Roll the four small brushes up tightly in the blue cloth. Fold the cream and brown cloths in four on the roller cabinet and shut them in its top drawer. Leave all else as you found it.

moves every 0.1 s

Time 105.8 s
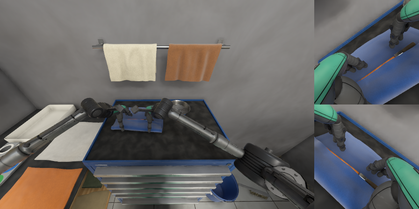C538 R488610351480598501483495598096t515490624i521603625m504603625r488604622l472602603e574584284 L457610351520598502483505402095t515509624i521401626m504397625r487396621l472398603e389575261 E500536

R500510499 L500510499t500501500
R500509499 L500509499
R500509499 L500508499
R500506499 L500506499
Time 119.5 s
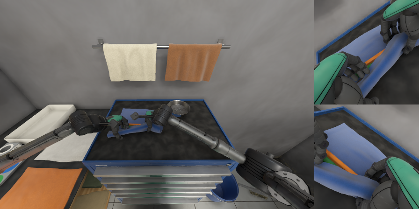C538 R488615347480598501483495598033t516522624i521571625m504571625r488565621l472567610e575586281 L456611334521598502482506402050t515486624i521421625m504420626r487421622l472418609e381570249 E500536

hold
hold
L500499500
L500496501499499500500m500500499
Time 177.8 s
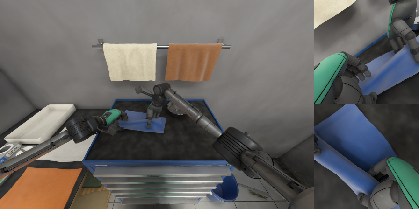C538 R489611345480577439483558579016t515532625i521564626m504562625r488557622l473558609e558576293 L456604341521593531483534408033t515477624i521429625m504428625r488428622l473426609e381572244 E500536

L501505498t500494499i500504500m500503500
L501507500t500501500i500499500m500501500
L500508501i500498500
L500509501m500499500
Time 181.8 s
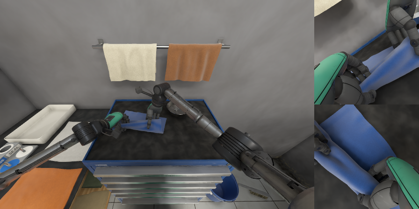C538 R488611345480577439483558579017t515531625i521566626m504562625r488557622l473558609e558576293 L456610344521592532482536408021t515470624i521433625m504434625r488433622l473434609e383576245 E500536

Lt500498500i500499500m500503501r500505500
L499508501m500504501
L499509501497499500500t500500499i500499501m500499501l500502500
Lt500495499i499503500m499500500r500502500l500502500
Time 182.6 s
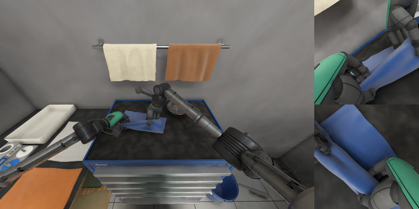C538 R489612346480577439483558579018t515531625i521567627m504562625r488557622l473558609e558576293 L456611345521593531482535408017t515468624i521435625m504436624r488439622l473437609e383576246 E500536

Li500504499
Lm500501500
hold
hold
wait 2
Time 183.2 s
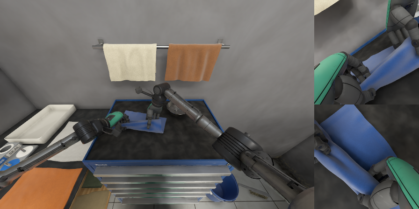C538 R488611346480577439483558579018t515531625i521567627m504562625r488557622l473558609e558576293 L456611345521593531482535408017t515468624i521435624m504437624r488439622l473438609e383576246 E500536

hold
hold
hold
hold
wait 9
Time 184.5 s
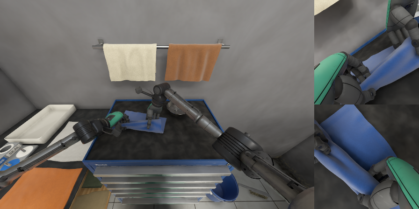C538 R488611346480577439483558579018t515531625i521567627m504562625r488557622l473558609e558576293 L456611345521593531482535408017t516468624i521436624m504437624r488439622l473438609e383576246 E500536

hold
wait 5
L499509502
L499507502e500498503
hold
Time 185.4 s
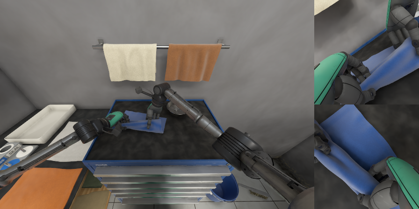C538 R488612346480577439483558579018t515531625i521567627m504562625r488557622l473558609e558576293 L456611345521593530482534408017t516468624i521436624m504437624r488439622l473438609e383576246 E500536

hold
hold
hold
R499499501501500500500t500502500
R499499502502500500500t500497500i500500499m500505500r500506501l499506501
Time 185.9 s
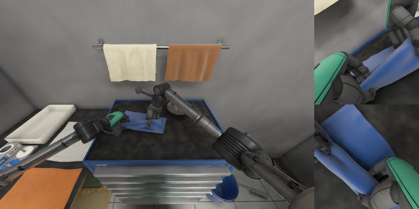C538 R488612346480577440483558580018t515531625i521567627m504562625r488557622l473558609e558576293 L456611345521593530482534408017t516468624i521436624m504437624r488439622l473438609e383576247 E500536

R500500502503500500500t500487500i500509499m500514500r500512501l498516501
R500500502t500482499i500515499m500519500r500524500l498522500
R500500502502500500500t500483499i500514499m500514500l501517499
R500500502503500500500i500510499m500512500r500514499l501512499
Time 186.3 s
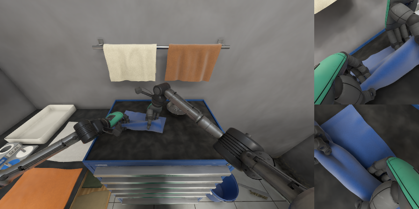C538 R488611346480579442483555582048t515515624i521580626m504577625r488575622l471579610e559576293 L456611345521593530482534407018t516468624i521435625m504437624r488440622l473438609e383576247 E500536

R501502501503500500500t500496500m499509500r500511499l502506499
R501503502502500500500i500500501m499508500r500510499 L499505501
R501503502502500500500i500498500r499509500 Lt500492498
R500503502502500500500
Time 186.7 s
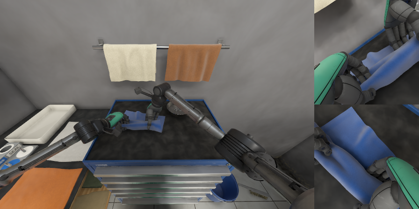C538 R488611346480582446483551584057t515511624i521584626m504583625r488582621l473585609e560577292 L456611345520593530482533407017t515468624i521435625m504437624r488440622l473438609e383576247 E500536

R500503502502500500500i500498500m500504501r499507501
R500503502502500500500
R501503502502500500500
R501503501502501500500i500499500m500502501
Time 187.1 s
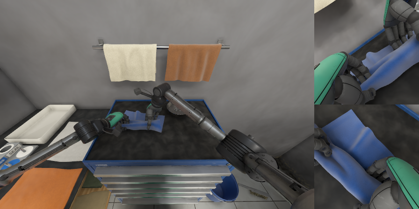C538 R488611347480584449483548586058t515511624i521583626m504585625r488584621l473585609e561577292 L456611345520593530482533407017t516468624i521435625m504437624r488440622l473438609e383576247 E500536

R501503501502501500500m500501501r499505500
R501503502503500500500i500499500r499504500
R501503502505500500500m500500501
R501502501507500500500
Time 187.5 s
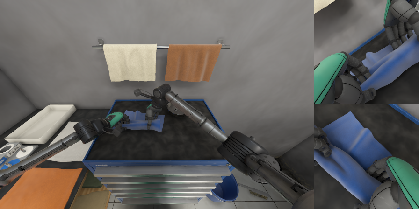C538 R488611347480586454483543589057t515511624i521582626m504584626r487585621l473585609e563578291 L456611345521593530482533407017t516468624i521435625m504437624r488440622l473438609e383576247 E500536

R500502501508500500500m499500500r500503501
R500501501508500500500r500502501
R500501500509500500500m500499499r500500501
R500500500509500500500
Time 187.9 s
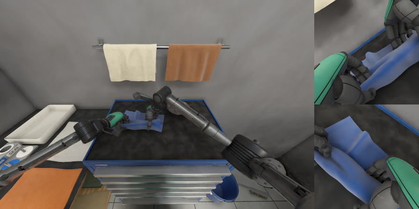C538 R488611347480591465483532593057t515511624i521582626m503584626r487586622l473585609e566580289 L456611345521593530483533407017t516468624i521435625m504437624r488440622l473438609e383576246 E500536

R500499500509500501500r500499500
R500498499510500501500m500499500r500498499
R500498498513500500500r500497499
R499497497515500500500
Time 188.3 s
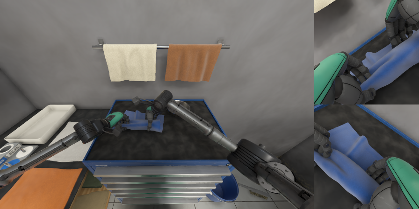C538 R488611347480596479483518597056t515511624i521582626m504582625r487584622l473585609e570582286 L456611345521593530482533407017t515468624i521435625m504437624r488440622l473438609e383576246 E500536

R499497497515500500500
R500496497515500500500
R500496496516500500500i500499499e514504492
R500496496516500501500
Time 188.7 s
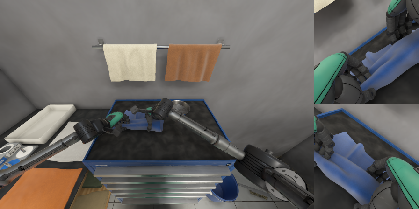C538 R488609347480598501483496599056t515511624i521582625m504582625r487583621l473585609e575585283 L456611345520593530482533407017t515468624i521435625m504437624r488440622l473438609e383576246 E500536

R500497497516500501500
R499497497515499500500i500501501
R499497497515500500500i500501501
R499497496514500500500
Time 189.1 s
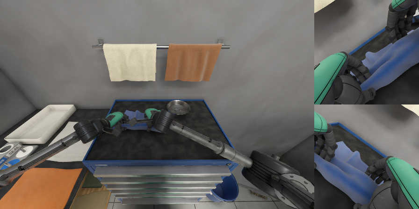C538 R488608346480595522483475595056t515511624i521582626m504582625r487583621l473585609e579587279 L456611345520593530482533407017t515468624i521435625m504437624r488440622l473438609e383576246 E500536

R500498498510500500500
hold
hold
hold
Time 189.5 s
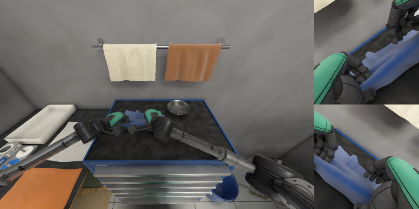C538 R488607346480593530483466593056t515511624i521582626m504582625r487583621l473585609e580588277 L456611345520593530482533407017t515468624i521435625m504437624r488440622l473438609e383576246 E500536

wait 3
R499500501
hold
hold
R500500501
hold
R500500500t500505500i500495500m500495500r500495500l500495500
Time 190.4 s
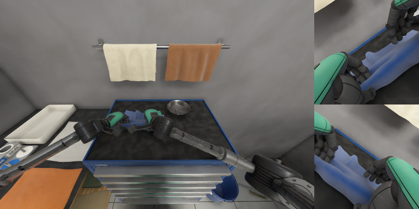C538 R488607346480593530483466593056t515511624i521582626m504582625r487583621l473585609e580588278 L456611345520593530482533407017t515468624i521435625m504437624r488440622l473438609e383576246 E500536

R500499497
R500498495500500501500t500505500i500495500m500495500r500495500l500495500
R501497494t500504500i500495500m500495500r500495500l500495500
R501498495t500504500
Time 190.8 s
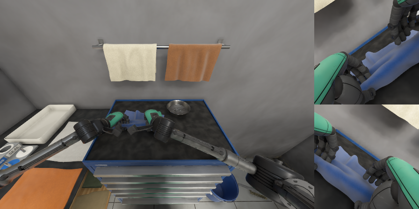C538 R488606344479593530483466593045t515516624i521576626m504576625r487577621l473578609e581588277 L456611345520593530482533407017t515468624i521435625m504437624r488440622l473438609e383576246 E500536

R500500496t500504500i500497500r500497500
R500502497i500497500r500494500l500494500
R500504497t500501500i500499500r500499500l499500500
R500505498t500501500l500501500
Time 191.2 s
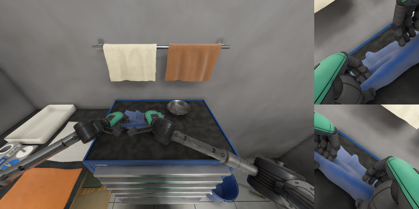C538 R488606342479593530483466593038t515520624i521573626m504574625r487571621l472573609e581589276 L456611345520593530482533407017t515468624i521435625m504437624r488440622l473438609e383576246 E500536

R500506499
R500506500
R500506501
R499505502
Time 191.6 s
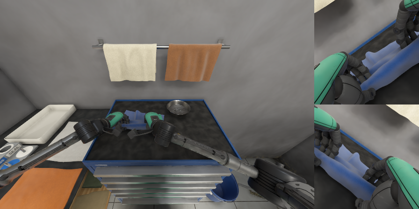C538 R488609342479593530483466592038t515520624i521573626m504574625r487573621l473576609e581590275 L456611345520593530482533407017t515468624i521435625m504437624r488440622l473438609e383576246 E500536

R499506503m500499500
R499506503
R500506503
R500506503 Lm500501500
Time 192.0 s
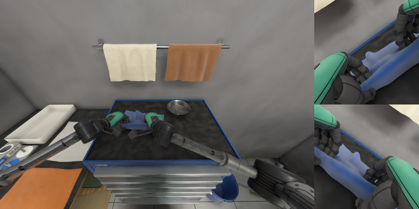C538 R488610343479593531483466592038t515520624i521574626m504574625r487573621l473576609e581590275 L456611345520593530482533407017t515468624i521435625m504437624r488440622l473438609e383576247 E500536

R500506504r500501500e501497502
R500505503i500499499e501497503
Ri500498499e501498501
R500503501
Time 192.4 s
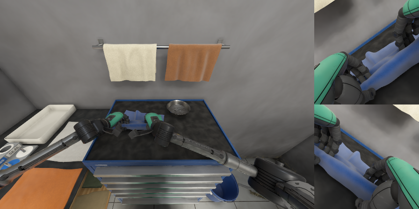C538 R488611344479593531483466592038t515520624i521574625m504573625r487574621l473576609e581589276 L456612345520593530482533407017t515468624i521435625m504437624r488440622l473438609e383576247 E500536

hold
hold
R500502502t500503500i500498500m500497500r500497500l500497500
Rt500508500i500493500m500492500r500492500l500492500
R500503503t500511500i500489500m500489500r500488500l500489500
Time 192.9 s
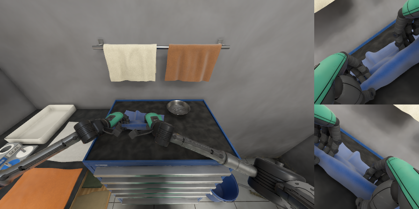C538 R488611344479593531483466592033t515523624i521572625m504571625r487571621l472572609e581589276 L456612345520593530482533407017t515468624i521435625m504437624r488440622l473438609e383576247 E500536

R500503502499500499500t500505500i500489500m500495500r500495500l500495500
R500503502498500499500t500505500i500496500m500501500r500495500l500495500
R500505502t500504499i500499500m500499500r500496500
Rt500508498i500496499m500497500l500497500
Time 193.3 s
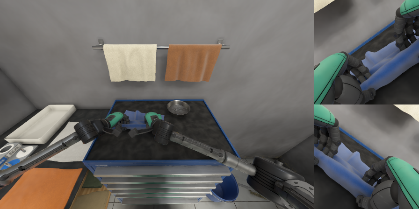C538 R488611345479593530483466593025t516527625i521568626m504567625r487563622l472564609e581589276 L456612345520593530482533407017t515468624i521435625m504437624r488439622l473438609e383576247 E500536

Rt500510497i500494498m500495499
hold
hold
hold
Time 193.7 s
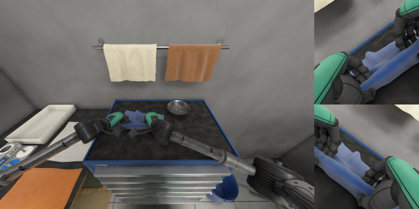C538 R488611345479593530483466593022t516529624i521567625m504565625r487562622l472563609e581589276 L456612345520593529482533407017t515468624i521435625m504437624r488439622l473438609e383576247 E500536

hold
hold
hold
R501504502497500500500 L499504502497499500500
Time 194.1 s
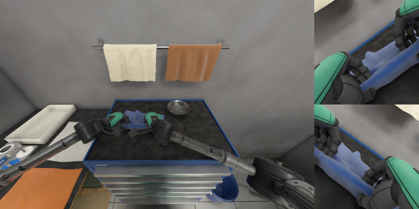C538 R488611345479593530483467593022t516529624i521567625m504565625r487562622l472563609e581589276 L456612345520593529482533407017t515468624i521435625m504437624r488439622l473438609e383576247 E500536

R501504503494500500500 L499503503494499500500
R501504504491500499500 L499503505491500500500
R501504505490500499500 L499503505490500500500r500502499
R501504505490500499500 L499503505489500500500
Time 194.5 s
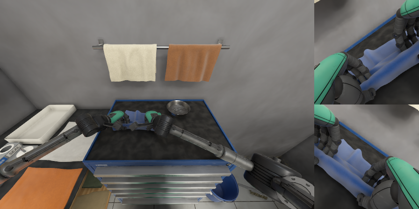C538 R488611346479596520483477596022t516529624i521567625m504565625r487561622l472563609e580588278 L456612346520596519483523404017t515468624i521435625m504437624r487439622l473438609e384575250 E500536

R501504505490500499500 L499503505489500500500
R500503504490500499500 L500503505490500501500
R500504505490500499500 L500504505490500501500
R500504504490500500500 L499504504489500500500
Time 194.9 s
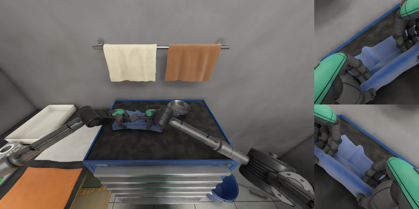C538 R488611347480598507483489598022t516529624i521567625m504565625r487561622l472563609e577586281 L456611347520598507482511402017t515469624i521436625m504438624r487439622l473438609e386575256 E500536

R501504504489500500500 L499504504489500500500
R501504505489500499500 L499505505489500500500
R500504505490500499500 L499505505489499500500
R500504505490500499500 L499506504489499500500
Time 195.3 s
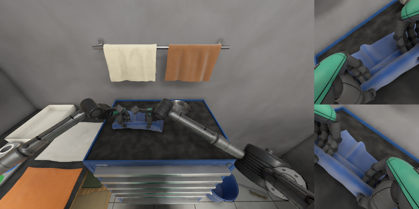C538 R488611348479598495483502599022t517529624i521567625m504565625r487561622l472563609e574584284 L456611348521598494483498401016t515469625i521437624m505439623r488440621l473438609e389576261 E500536

R500504504490500499500 L499507504489500500500
R500504504490500499500 L499507504489500500500
R500504505490500499500 L498508504489500501500
R499501501501500500500 L499501501501500500500i500502500
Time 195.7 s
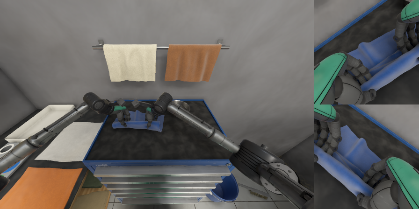C538 R488611349480596483483514598021t517529624i521566625m504565625r487561622l472563609e571582287 L456610349520597483483487402016t515470625i521438624m505440623r488441621l473438609e392576266 E500536

hold
R499501498 L499503499l500501500
Lt500490497m500500501
Li500503499
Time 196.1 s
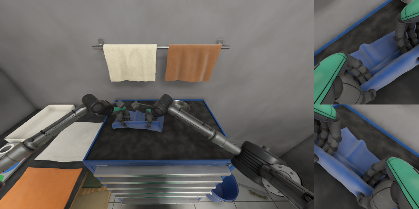C538 R488611348479597488483509598021t517529624i521566625m504565625r487561622l472563609e572583286 L456610349520597489483492402017t515469625i521437625m505439623r488440621l473439609e391576264 E500536

Lr500501500
hold
hold
hold
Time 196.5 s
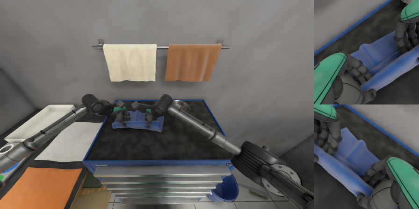C538 R488611348479597488483509598021t517529624i521566625m504565625r487561622l472563609e572583285 L456610349520597489483492402016t515470625i521437625m505439624r488441621l473439609e391576264 E500536

R500501502496500500500 L500503502495500500500
R500501504492500500500 L500503504491500500500
R500501506490499499500 L499503505489500500500
R499502506489499499500 L499503505488500500500
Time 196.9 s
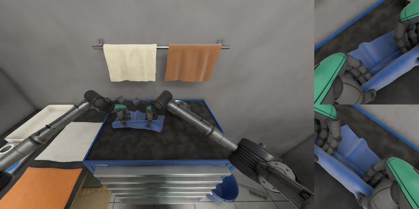C538 R488611349480595478483519597020t516530624i521566625m504565625r487561622l472563609e570582287 L456609350520596479482482403016t515470625i521438624m505440623r488441621l473439609e393575268 E500536

R500501505489500499500 L499503505488500500500
R500501505490500500500 L499504504488500500500
R500501505490500500500 L499504504488500500500
R500501505490500500500 L499505504488500500500
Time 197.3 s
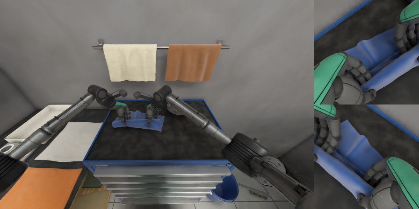C538 R488611350479591464483533593020t516530624i521566625m504565625r487561622l472563609e565579290 L456609351521591465482468407016t515470625i521438624m505440623r488442621l473439609e398575274 E500536

R500500506490500499500 L500505504488500500500
R500500506490500499500 L499505504488500500500
R500501506490500500500 L499506504488500500500
R500501505490500500500 L499506504488500500500
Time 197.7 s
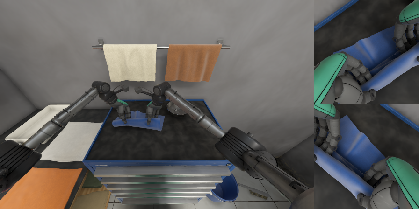C538 R488610352479585452483546587020t516530624i521566625m504564625r487561622l472563609e560576293 L456609353521585452482455412016t516471625i521438624m505441623r488443621l473439609e403573280 E500536

R500501505490500500500 L499506503488500501500
R500501505489500499500 L499507503488500501500
R500501505489500499500 L499507503488500500500
R500501505490500499500 L499507503488500500500
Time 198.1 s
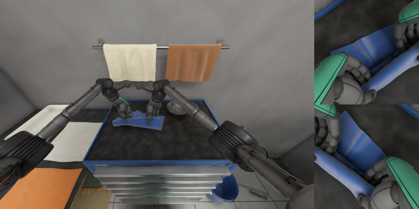C538 R488610353480577439483558580019t516530624i521565624m504564625r487561622l472563609e554571296 L456608354521578441482443420016t516471625i521439624m505442623r488444620l473439609e409571286 E500536

R500501506490500500500 L499507503488500500500
R500500505491500500500 L499507502488500500500
R500501503494500500500
hold
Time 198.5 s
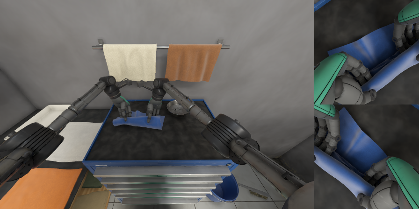C538 R488610354480570431482566573019t516530624i521565624m504564625r487561622l472563609e548566297 L456608355520571432482435426016t516471625i521439624m505442622r488445620l473439609e415568290 E500536

R500500500501500500500 L500500500501500500500
hold
hold
L499503499
